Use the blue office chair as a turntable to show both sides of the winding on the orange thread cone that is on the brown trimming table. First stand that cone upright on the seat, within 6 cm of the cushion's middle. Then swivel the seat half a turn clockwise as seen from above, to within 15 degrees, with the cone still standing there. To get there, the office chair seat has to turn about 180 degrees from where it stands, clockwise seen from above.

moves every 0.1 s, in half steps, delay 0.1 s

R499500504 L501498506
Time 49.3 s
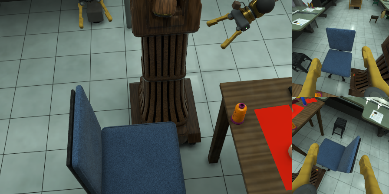C554 R441733506522566428404502472100e371734577 L556745499416547473460480589100e644708581

L503496503500498500500
L501492493497496503500
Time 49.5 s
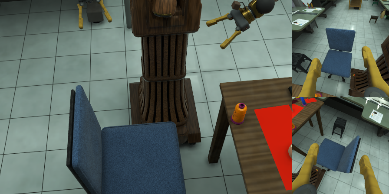C554 R441733506522566429404502472100e371735577 L556745499416547473460480589100e644708581

L498488475494490511500
L497482451489482517500e487498450
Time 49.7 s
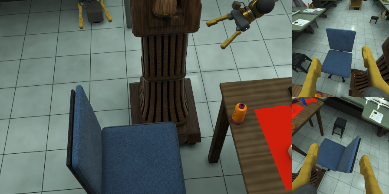C554 R441733506522566429404502472100e371735577 L556744498416546472459480589100e644708581

L498480423485470524500e486502442
L510484397482458524500e482504434
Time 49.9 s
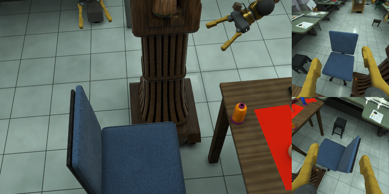C554 R441733506522566429404502472100e371735577 L556743493415541467456480588100e644709579

L526498374484444523500e481514425
L551522356489432517500e481524419
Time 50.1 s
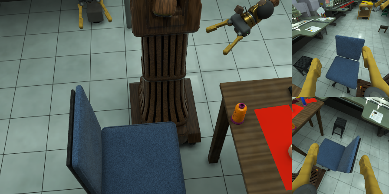C554 R441733506522566429404502472100e371734577 L556742485417533456448481584100e643708577

L575558352495422506500e480534414
L599600361509416492500e479546410
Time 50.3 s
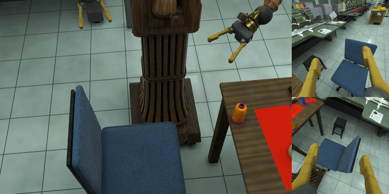C554 R441733506522566429404502472100e371735577 L559743473424528441435480574100e642709573

L616646388526416478500e479552413
L624684426544420466500e478554417
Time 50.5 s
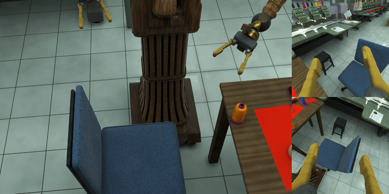C554 R441733506522566429404502472100e371735577 L567751462439530426421480557100e642712568

L619708471557432459500e475558420
L605718517568446455500e473556423
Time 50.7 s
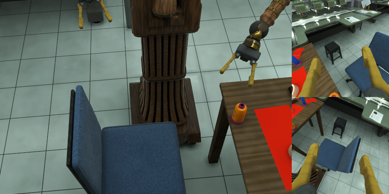C554 R441733506522566429404502472100e371735577 L576765455459543420409482537100e641716563

L585712554574460457500e472552430
L563690581576474461500e469548433
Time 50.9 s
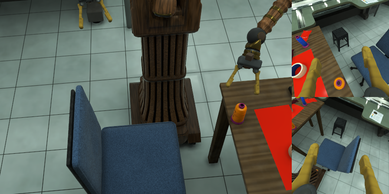C554 R441733506522566429404502472100e371735577 L585782455476561424403488521100e640721560

L543658592571486470500e472540443
L526620588560494477500e474534450
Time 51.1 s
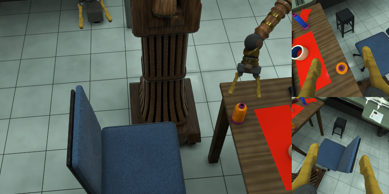C554 R441733506522566429404502472100e371735577 L590797461488577437401494512100e639725557

L514582571546498486500e476526457
L506546546528500492500e480518465
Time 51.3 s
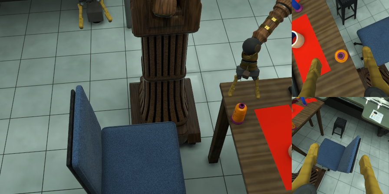C554 R441733506522566429404502472100e371735577 L592806468494586450400498510100e639727554

hold
hold
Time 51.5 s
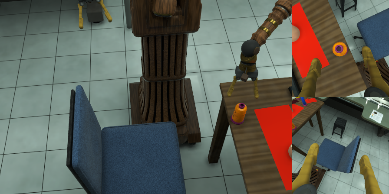C554 R441733506522566429404502472100e371734577 L592810471495590457400500510100e638729553

hold
hold
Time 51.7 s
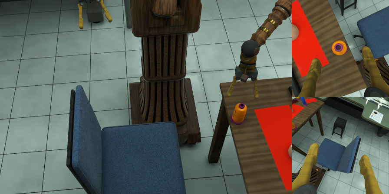C554 R441733506522566429404502472100e371735577 L592810472496591458400500510100e638729553

hold
hold
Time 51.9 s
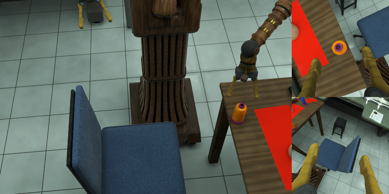C554 R441733506522566429404502472100e371735577 L592810472496591458400500510100e638729553

L501498506
L501498508
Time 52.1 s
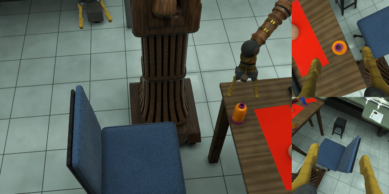C554 R441733506522566429404502472100e371735577 L592810472496591458400500510100e638729553

hold
hold
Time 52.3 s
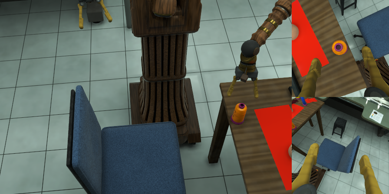C554 R441733506522566429404502472100e371735577 L592810472496591458400500510100e638729553

hold
hold
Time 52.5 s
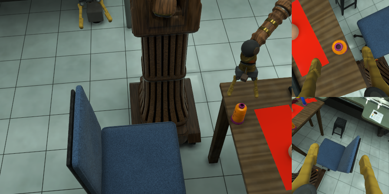C554 R441733506522566429404502472100e371735577 L592810472496591458400500510100e638729553

L498514499
L496530492
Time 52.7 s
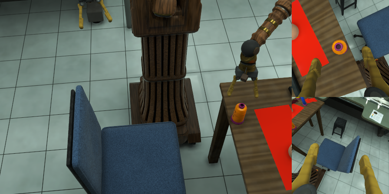C554 R441733506522566429404502472100e371735577 L592810472496591458400500510100e638729553

L497560479
L496580471
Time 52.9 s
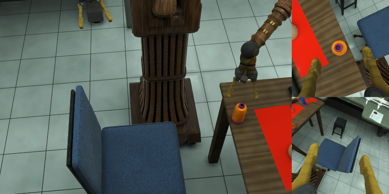C554 R441733506522566429404502472100e371735577 L592813471496591458400500510100e638730552

L497586469
L497578472
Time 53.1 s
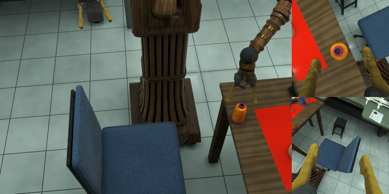C554 R441733506522566429404502472100e371735577 L592819468496591458400500510100e636732549

L497560479500500500500
L497542487
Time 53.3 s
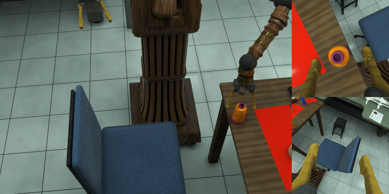C554 R441733506522566429404502472100e371735577 L592825465496591458400500510100e633735546

hold
L499510502
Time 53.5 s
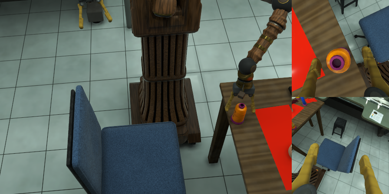C554 R441733506522566429404502472100e371735577 L591829464496591458400500510100e631737543

hold
L498500506500500500460
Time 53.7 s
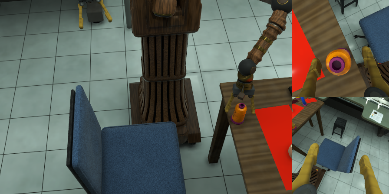C554 R441733506522566429404502472100e371735577 L591829464496591458400500510100e631738543

L498500506500500500460
L501498506501500498460
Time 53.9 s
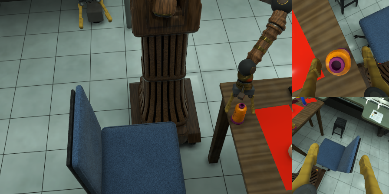C554 R441733506522566429404502472100e371735577 L591830464496591458400500510094e631738543

L501498506501500498460
L501498506500500500460
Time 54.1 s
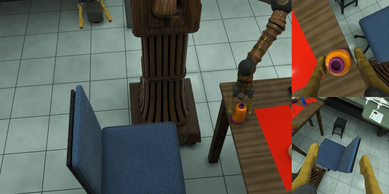C554 R441733506522566429404502472100e371735577 L591830463496591458400500510057e630738543

L499500507500500500460
L499500507500500500490
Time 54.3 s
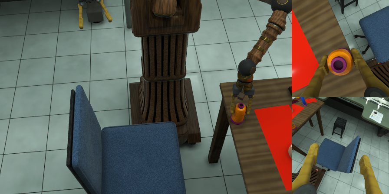C554 R441733506522566429404502472100e371735577 L591829463496591458400500510051e630737542

L499498507500500500490
L499498507500500500490
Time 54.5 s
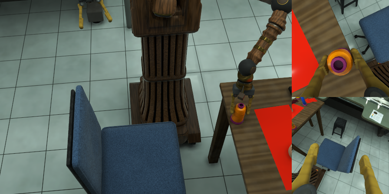C554 R441733506522566429404502472100e371735577 L591829463496591458400500510051e630738543

hold
hold
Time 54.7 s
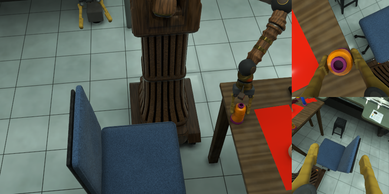C554 R441733506522566429404502472100e371735577 L591830464495591458400499510051e631738543

hold
hold
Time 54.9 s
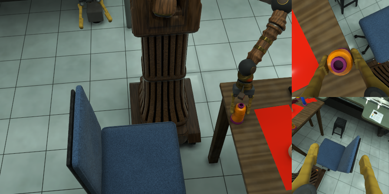C554 R441733506522566429404502472100e371735577 L591830464495591458400499510051e631738543

L499484504
L493466505
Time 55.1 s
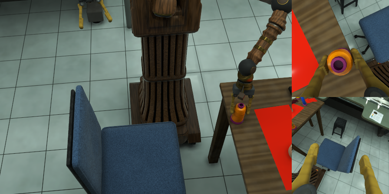C554 R441733506522566429404502472100e371735577 L591829464495591458400499510051e631738543

L471442504
L441430503501504498500
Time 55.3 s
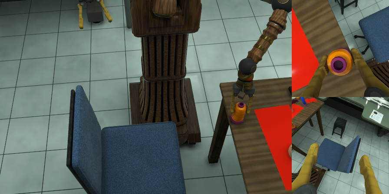C554 R441733506522566429404502472100e371735577 L591827464495591458400499510051e631737543

L402436500501508498500
L373454499501514498500e433494434
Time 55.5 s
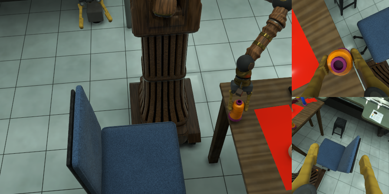C554 R442733506522566429404502472100e371735577 L586821463495591458401500511051e630734543

L357474501500518500500
L351488499500520500500
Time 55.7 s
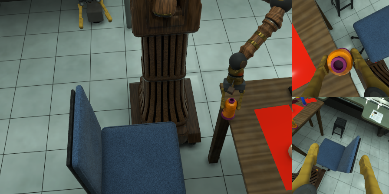C554 R441733506522566429404502472100e371734577 L576818463494591459401500514051e627732539

L347500501500522500500
L345506499500522500500
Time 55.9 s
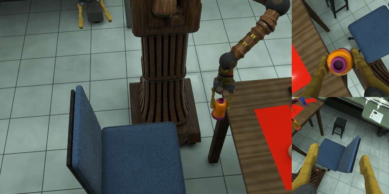C554 R441732506522566429404502472100e371734577 L565817462492591459402500520051e622732534

L345510499499520502500
L347512501499520502500
